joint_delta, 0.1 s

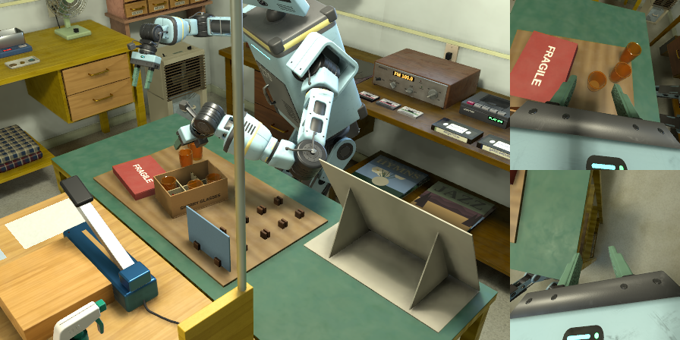R joints 85 68 -56 108 -95 70 -5, 532 -325 131, 38 33 -87, 66 -75 0, 50. L joints 64 50 -31 109 -87 77 -36, 498 199 131, 16 -69 -71, -97 -23 0, 65. Torso joints 435. Base. Camera 874 1667 966, -33 -78 -53, -92 39 0

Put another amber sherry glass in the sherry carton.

L503485487490508514468500 B500500500
